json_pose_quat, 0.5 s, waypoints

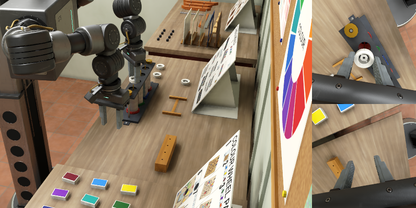R 381 -391 182, 0 0 -100, -96 29 0, 44. L 404 -42 168, 0 -1 -100, -57 82 -1, 40. Base. Camera 600 -1370 860, -7 85 -52, 100 9 2
{"right": {"position": [0.381, -0.391, 0.182], "rotation": [0.001, -0.594, 0.804, 0.000], "gripper": 0.044}, "left": {"position": [0.404, -0.042, 0.168], "rotation": [0.001, 0.298, -0.954, 0.003], "gripper": 0.040}, "base": [0.000, 0.000, 0.000]}

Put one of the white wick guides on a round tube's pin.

{"left": {"position": [0.397, -0.048, 0.144], "rotation": [0.001, 0.294, -0.956, 0.002], "gripper": 0.001}}
